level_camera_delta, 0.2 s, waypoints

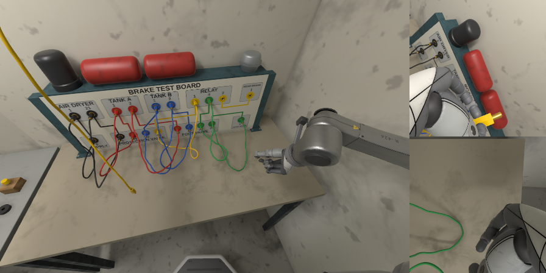R 196 481 335, -71 56 43, 62 78 0, 9, tips 17 33 122, 18 69 124, 7 47 80, -11 44 71. L -322 33 312, 75 9 65, 55 -65 -53, 2, tips 18 -38 123, 19 -62 123, 7 -49 68, -11 -47 60. Base. Head -1 47. Camera 703, 0 73 68, 100 0 0

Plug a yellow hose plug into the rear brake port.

R500500500500500500499t500500500i500500500m500500500r500500500 L500500500500500500498t505491497i502509495m500500500r500500500 B500500500
